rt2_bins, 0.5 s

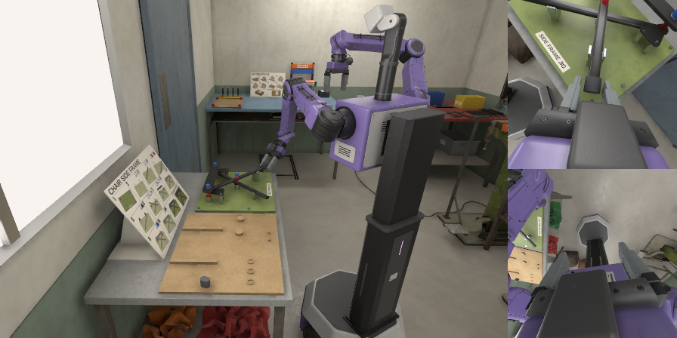R 357 -38 463, 0 0 -100, 0 -100 0, 94. L 479 260 70, -21 70 -68, 96 29 0, 41. Base. Camera -743 992 702, 80 -43 -41, -47 -88 1

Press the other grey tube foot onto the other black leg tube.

0 128 128 128 128 128 128 0 107 157 158 109 123 96 145 128 128 128
